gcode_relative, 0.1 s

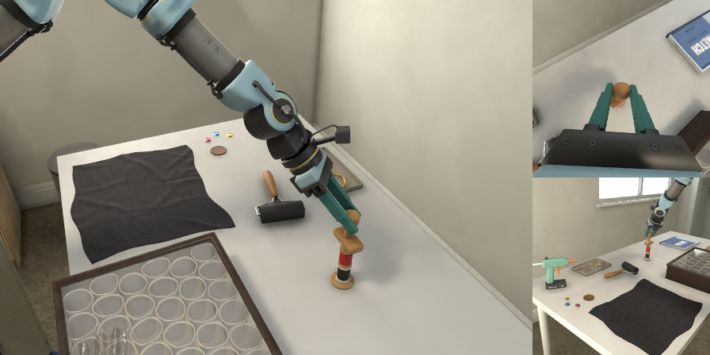R 482 -793 161, 5 -64 -77, -100 -9 1, 30. Camera -139 -865 693, 76 29 -59, 36 -93 0

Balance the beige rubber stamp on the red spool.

G91 G1 X-0.1 Y0.0 Z-3.6 A0.0 B0.0 C0.0 S0.0
